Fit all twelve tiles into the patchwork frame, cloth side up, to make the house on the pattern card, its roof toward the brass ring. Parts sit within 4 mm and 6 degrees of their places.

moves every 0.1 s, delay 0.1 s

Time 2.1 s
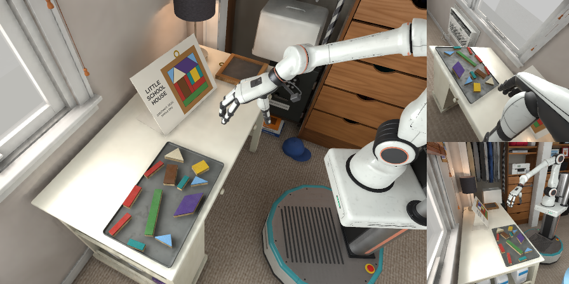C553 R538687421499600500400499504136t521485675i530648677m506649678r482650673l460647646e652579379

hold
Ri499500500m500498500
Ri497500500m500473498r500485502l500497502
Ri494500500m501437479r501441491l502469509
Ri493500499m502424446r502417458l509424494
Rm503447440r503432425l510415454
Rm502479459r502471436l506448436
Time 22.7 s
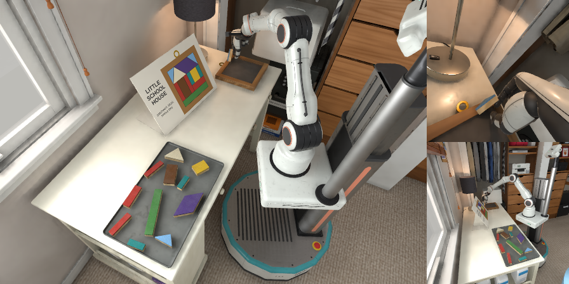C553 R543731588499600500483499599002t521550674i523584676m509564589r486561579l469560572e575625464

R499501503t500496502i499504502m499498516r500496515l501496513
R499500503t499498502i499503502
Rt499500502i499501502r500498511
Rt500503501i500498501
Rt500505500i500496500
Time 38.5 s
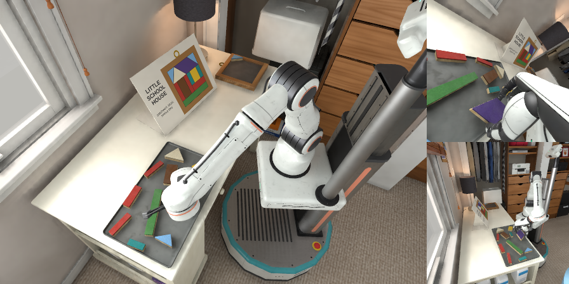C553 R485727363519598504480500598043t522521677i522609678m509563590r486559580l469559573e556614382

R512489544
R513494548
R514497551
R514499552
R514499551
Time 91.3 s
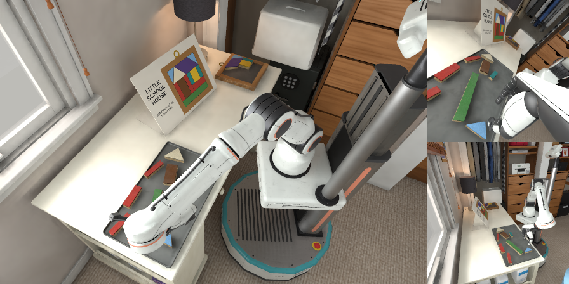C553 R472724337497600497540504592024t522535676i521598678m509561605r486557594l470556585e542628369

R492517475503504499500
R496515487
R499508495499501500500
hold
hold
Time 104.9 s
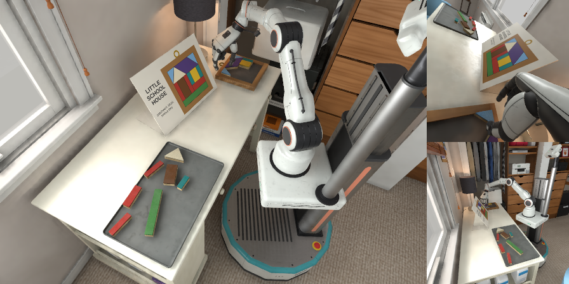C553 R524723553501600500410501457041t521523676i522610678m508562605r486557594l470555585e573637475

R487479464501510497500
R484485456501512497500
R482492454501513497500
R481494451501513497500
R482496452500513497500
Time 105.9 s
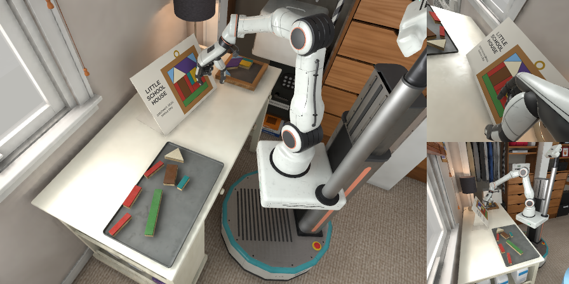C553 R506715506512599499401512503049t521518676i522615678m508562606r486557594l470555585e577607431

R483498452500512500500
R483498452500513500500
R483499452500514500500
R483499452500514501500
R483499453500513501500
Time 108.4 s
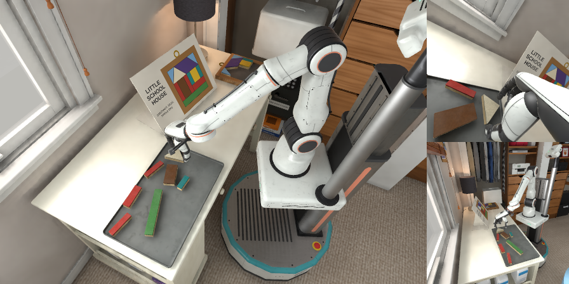C553 R472731416499600500438500578049t521518676i522615678m508562606r486557594l470555585e577604406

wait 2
R500500501
hold
R501499501
R501499501
R501499501500501500500
R500501500
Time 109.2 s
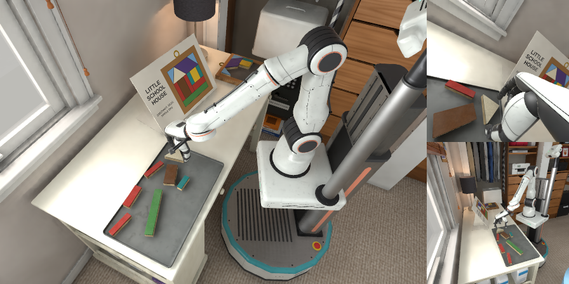C553 R472731417499600500438500578049t521518676i522615678m508562606r486557594l470555585e577604406

R500504500
R501508501500500501500
R501512501
R500513501
R501511501
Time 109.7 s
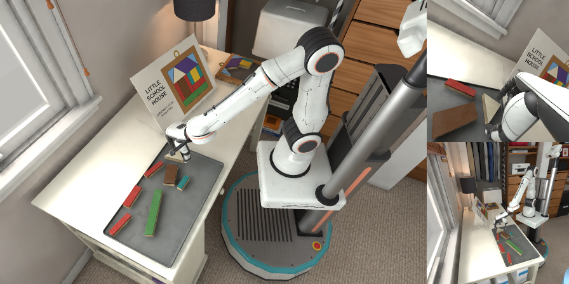C553 R472735417499600500438499579049t521518676i522615678m508562606r486557594l470555585e575605406

R501506500
R501503500
hold
hold
Rt500508500i500496500
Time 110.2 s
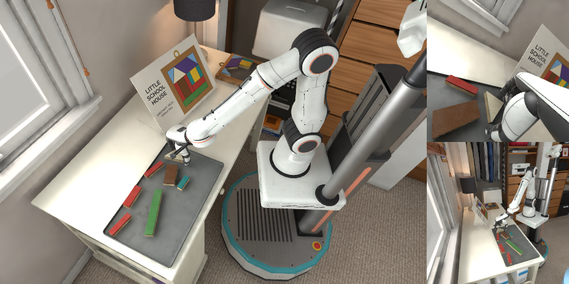C553 R472738417498600500438499579049t521518676i522615678m508562606r486557594l470555585e572605405

Ri500495500
Rt500507500i500495500
Rt500499500i500499500
Rt500503500i500496500m500500499r500500499l500500499
Rt500507499i500492499m500499495r500500496l501500496
Ri500493499l501501496
Rt501509499i501492499m501500495r500500496l501501496
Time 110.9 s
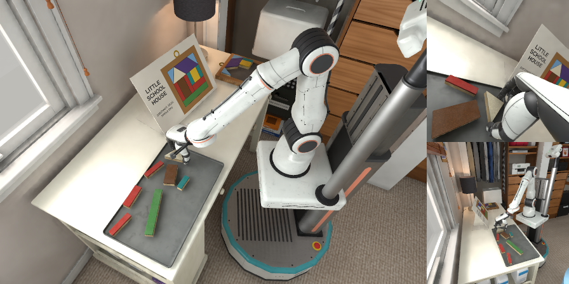C553 R472738417498600500438499579040t521524676i521610678m508561602r486557591l470555582e572605405

Rm501500495r500500496l501501496
Rr500501496
Rm500500496r500501496l500501497
R500496500m500500496r500501496l500501497
R500487500
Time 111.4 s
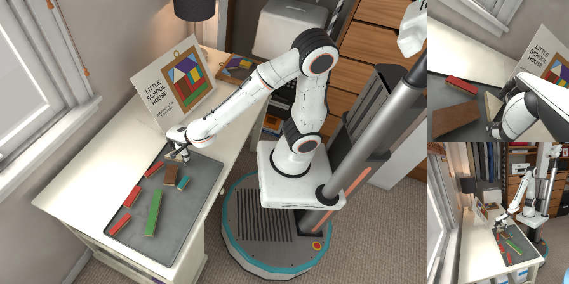C553 R472738417499600500438499579040t522524676i522610678m509561595r486558585l470557576e572605405

R501478501t500508499m500501496r500501496l500501497
R503474504
R506475512499497499500
R512478524498493498500m500502498r499502498l500501499
R518483536497490498500
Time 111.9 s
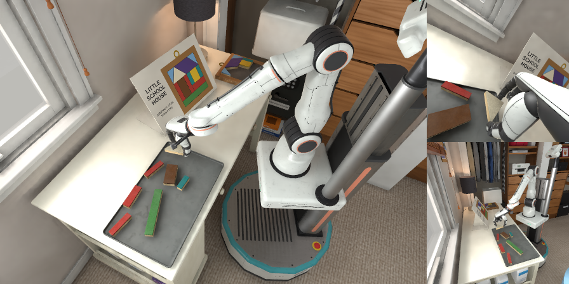C553 R474727420499600499436500577040t521525676i522610678m509562591r486559581l469559573e581604407

R521490542498489498500
R521494542498489498500
R520496538499490498500
R518497534499491499500
R516499531499491499500
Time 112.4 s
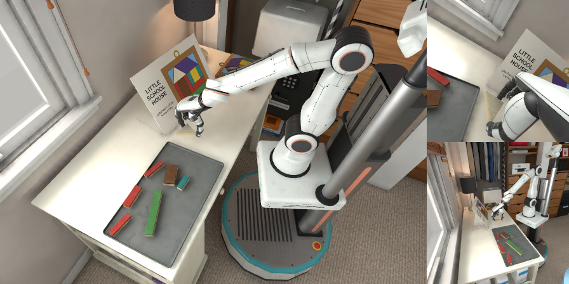C553 R485723441504600495422506562041t521525676i522610678m509564589r486560579l469560572e596604406

R516499530500492498500
R516499529501493498500
R515498529501492499500
R515498529500492499500
R515499530500492499500
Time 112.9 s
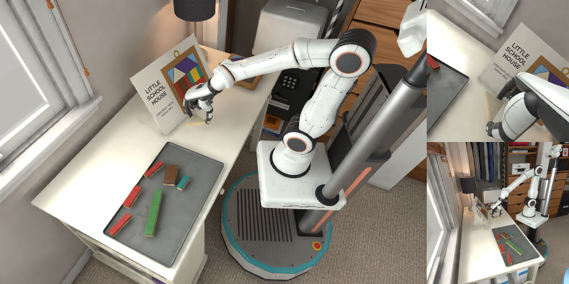C553 R494722457507600495413509549041t521525676i522610678m509564589r486560579l469560572e597604403

R516500531500491499500
R518500533500491498500
R519499536500490498500
R521500540501489499500
R523500543501488499500
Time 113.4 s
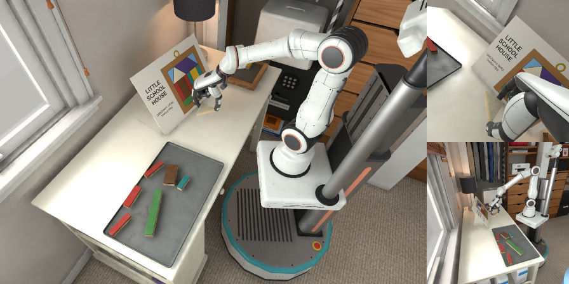C553 R503722476510599495406511533041t521525676i522610678m509564589r486560579l469560572e590604406

R524500545500487499500
R525500546500487500500
R525501546501487500500
R525501545501487500500
R525501546501487500500
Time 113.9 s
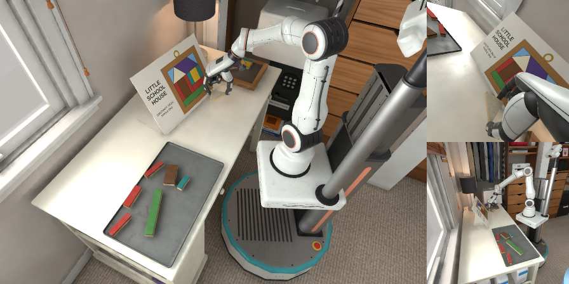C553 R517722501510599499401510509041t521525676i522610678m509564589r486560579l469560572e582605421

R525501545500487501500
R524501544500488501500
R525501546500488502500
R525501545500487502500
R525502545500487502500
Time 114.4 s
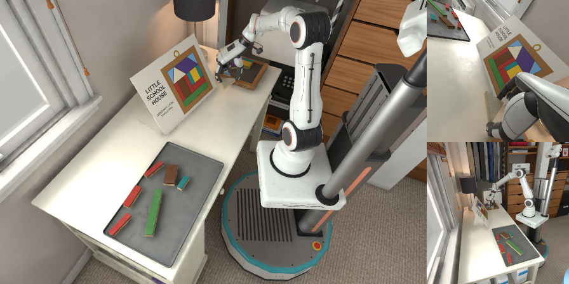C553 R530722526506600501401506485041t521525676i522610678m509564589r486560579l469560572e580611443

R525502545500488502500
R525502545499488502500
R523504541499488502500
R520506536500490502500
R514507527500492501500
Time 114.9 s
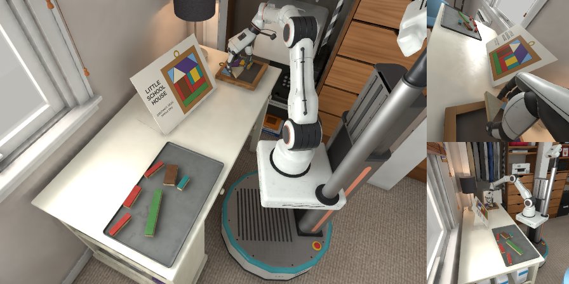C553 R544724550501600500408501462041t521525676i522610678m509564589r486560579l469560572e582628468

R509509518500495500500
R504508509500498500500
R501503503
hold
R500499499501500499500
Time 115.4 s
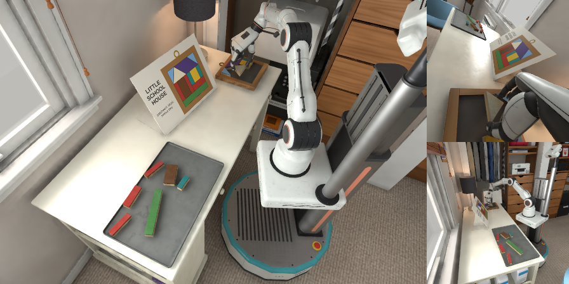C553 R548727557499600499410499456041t521525676i522610678m509564589r486560579l469560572e583638478

hold
R498499499500499499500
R497500500499498499500
R497502501
R499504500
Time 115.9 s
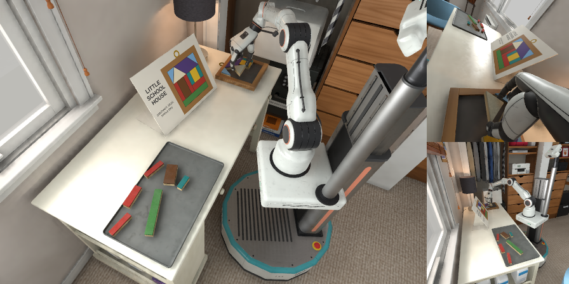C553 R547728558501600499411501454041t521525676i522610678m509564589r486560579l469560572e582639479

R499506499
R500509499
R500510499
R501509499
R500506499
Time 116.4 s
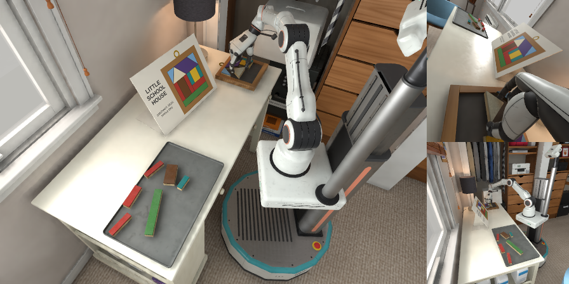C553 R547732558501600499411500454041t521525676i522610678m509564589r486560579l469560572e582641480

R500503498
hold
hold
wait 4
R500499498
hold
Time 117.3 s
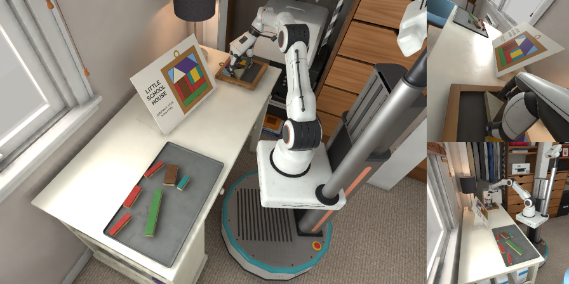C553 R547734558501600499411500454041t521525676i522610678m509564589r486560579l469560572e582641480

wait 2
Rt500506500i500495500r500501500
Rt500502500i500498500r500501500
Rt500499500i500501500r500499500
Rt500498500i500501500r500499500
Rt500498500i500502500
Rt500498500i500502500
Rt500496500i500503500
Rt500496500i500502500m500498507r500498503l500499502
Rm500497510r500498509l501497507
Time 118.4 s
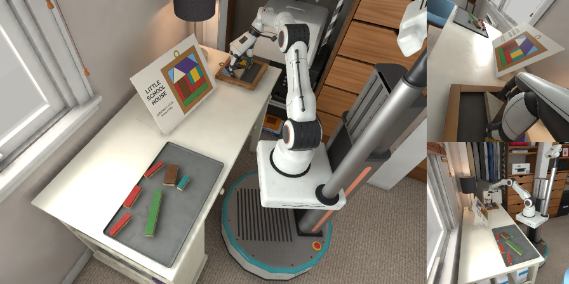C553 R547734557501600499411500454048t521520677i521614678m509564589r486559580l469559572e582641480

Rm500498510l501498505
Rm500500506
Rr500500503l500500502
R500498500499500501500
R502495500497500506500l500500502
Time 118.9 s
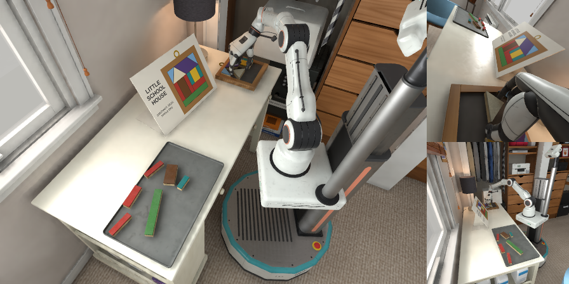C553 R547734557501600499411500454048t521518677i521615678m509561601r486557590l469557579e582641480

R505494500496500510500m499500502r500500502l501499503
R507494500495500512500m499500503r500500503l501499504
R506495498494500512500r500500502l501500502
R500497491l500500501
R494499483l500500501
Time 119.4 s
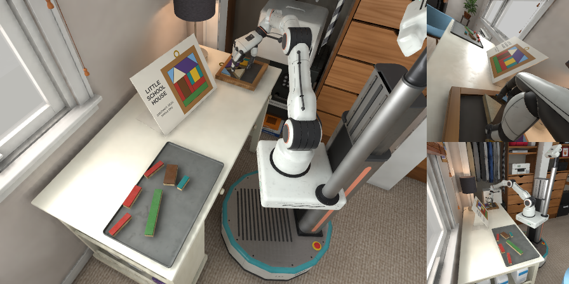C553 R548731557483598491413480455048t521518677i521615678m508562604r486557593l470556583e587646483

R491499479500500500500m500500501r500500501
R492499480
R492499481
R491499483
R489499492
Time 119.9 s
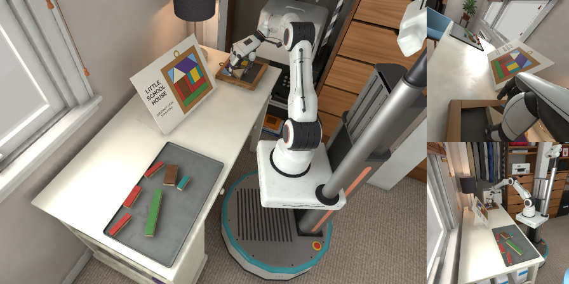C553 R544731547482598491413480455048t521518677i521615678m508561605r486557594l469556584e586637478

R487499501
R487500505
R488500506
R488499505
R488499505
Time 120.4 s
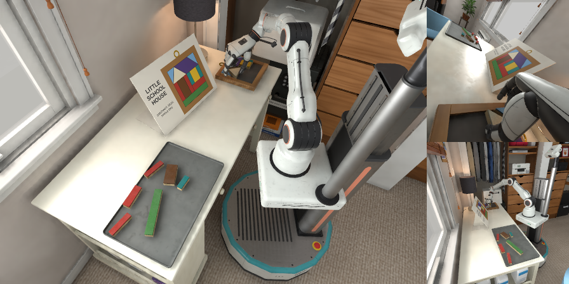C553 R537731548482598490413480455048t521518677i521615678m508561605r486557594l469556584e583638478

R489499505
R490499505
R492500503
R495499501
R498499500
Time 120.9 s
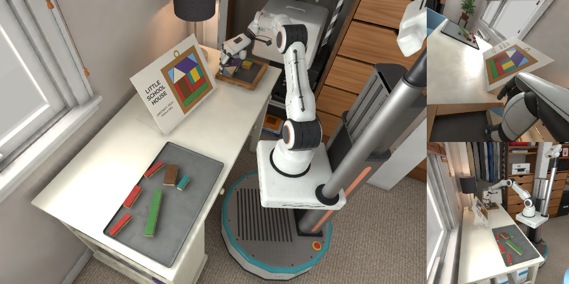C553 R532731551482598490413480455049t521518677i521615678m508561605r486557594l469556584e580641480

hold
hold
R501493498
R503487498
R502483496
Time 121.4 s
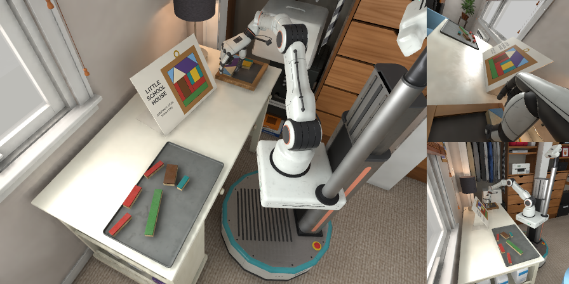C553 R532729551482598490413480455049t521518677i521615678m508561605r486557594l469556584e580641480

R499484493500499500500
R495488485500498500500
R492494476500497499500t500503500i500497500
R489498466500497499500i500498500
R487498459501496499500t500507500i500494500m500500497r500500497l501500498
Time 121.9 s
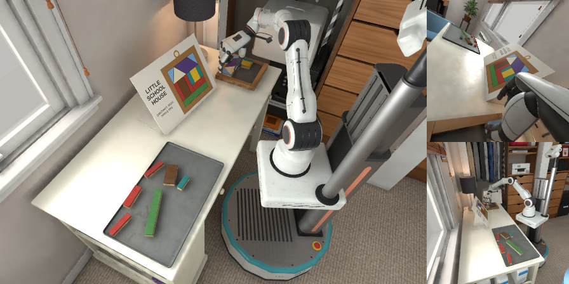C553 R530724542483598490414480452047t521519677i521613678m508561605r486557594l469556584e580634474

R485497453501495498500t501500500i500499500m501500500r500499500l501500501
R485498451500495498500t500504500i500496500m501500500r500500499l501500500
R484498450500495499500t500499500i500501500m500500502r500500502l500500501
R485499451500495499500i500501500
R484498450500495499500t500499500i500501500
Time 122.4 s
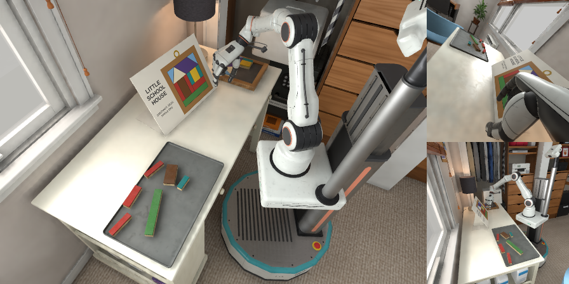C553 R522724517486599492418484444041t522523677i521610678m509561605r486557593l470556584e577620458

R484499449500495498500
R484498450500495498500
R484498450500495499500
R484499449500495500500
R485499450500495499500
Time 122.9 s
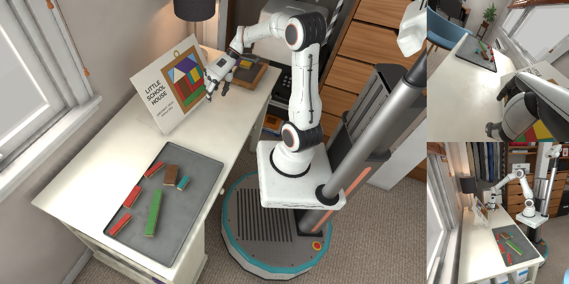C553 R513724490490599493423488437042t522522677i521611678m509561605r486557594l470556584e575611441

R484499450500494499500
R484498451500495500500
R484498450500495500500
R485498451500495499500
R485499450500495499500
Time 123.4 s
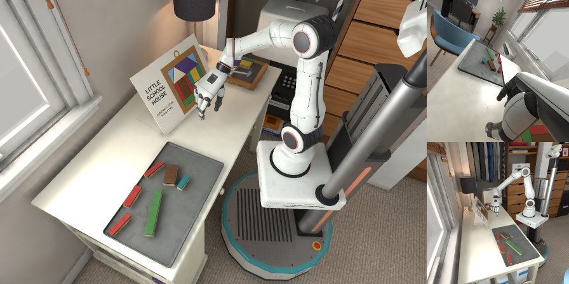C553 R504723463493600494430491429042t522522677i521611678m509561605r486557594l470556584e577606426

R484499449501495500500
R484499451501495500500
R484499450500495500500
R484499451500496500500
R484499451500496500500
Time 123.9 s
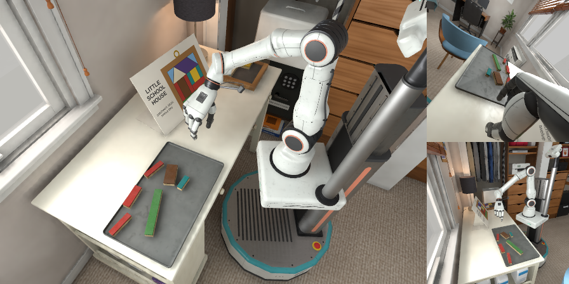C553 R495724435497600496437495423042t522522677i521611678m509561605r486557594l470556584e581604415

R484498450500495500500
R484498451500495501500
R484499450500495501500
R484499450500495500500
R484500451500495500500
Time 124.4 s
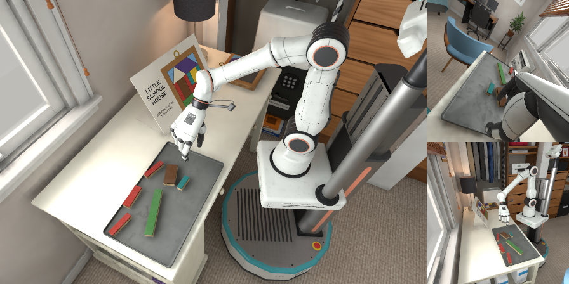C553 R487724408499600499444499417042t522522677i521611678m509561605r486557594l470556584e582604410

R484503451500496501500
R487508457500496501500
R488511464499496501500
R492513477499498501500
R496513489
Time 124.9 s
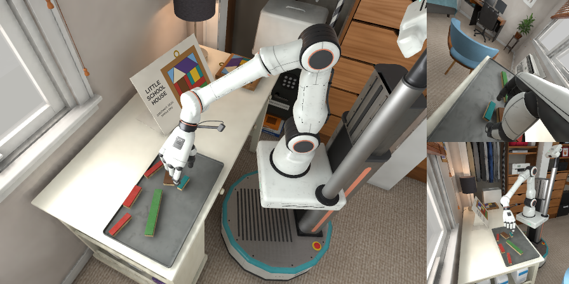C553 R479728386500600501451501413042t522522677i521611678m509561605r486557594l470556584e575605409

R498508496
hold
hold
hold
hold
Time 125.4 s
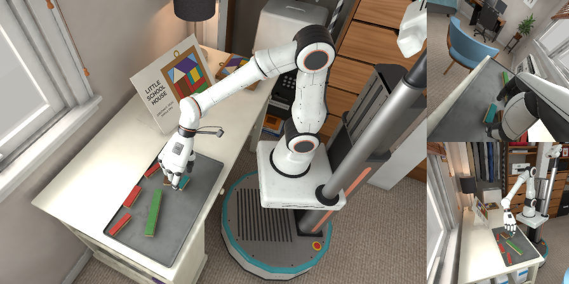C553 R479731384500600501451500413042t522522677i521611678m509561605r486557594l470556584e572605409

hold
R501500501
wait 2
R500499501
hold
R500500501
R500504501499499500500
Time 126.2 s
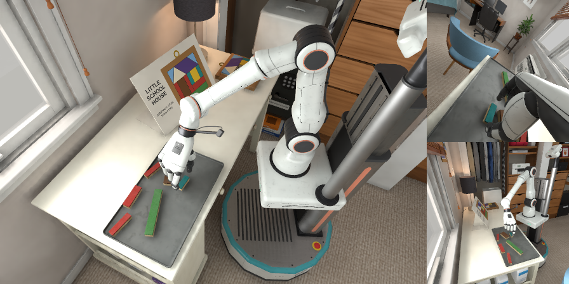C553 R479731384499600500451500413042t522522677i521611678m509561605r486557594l470556584e572605409

R500508501
R500512501
R500513501
R500511501
R501508501
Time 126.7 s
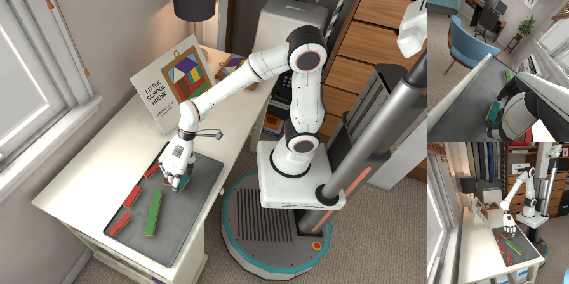C553 R478737384500600500452499412042t522522677i521611678m509561605r486557594l470556584e568606410

hold
hold
R500499500
Rt500504500i500497500
Rt500506500i500495500
Rt500506500i500495500
